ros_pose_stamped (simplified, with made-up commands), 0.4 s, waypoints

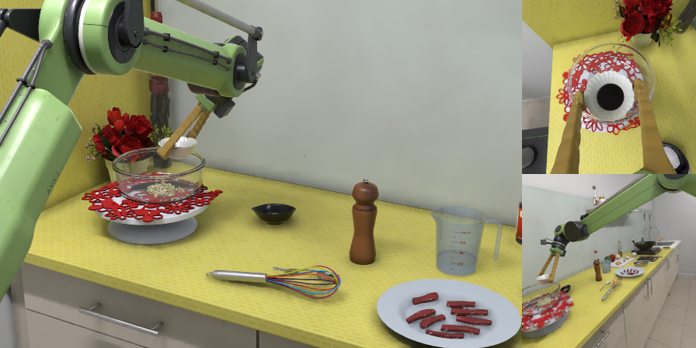R 972 300 1072, -2 61 -79, 100 3 0, 87. Camera -454 -716 1631, 82 46 -34, 49 -87 0
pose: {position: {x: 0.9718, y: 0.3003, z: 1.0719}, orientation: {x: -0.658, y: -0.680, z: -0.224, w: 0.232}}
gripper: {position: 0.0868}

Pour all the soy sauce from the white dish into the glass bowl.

pose: {position: {x: 0.9734, y: 0.3028, z: 1.0647}, orientation: {x: -0.656, y: -0.696, z: -0.201, w: 0.213}}
gripper: {position: 0.0660}
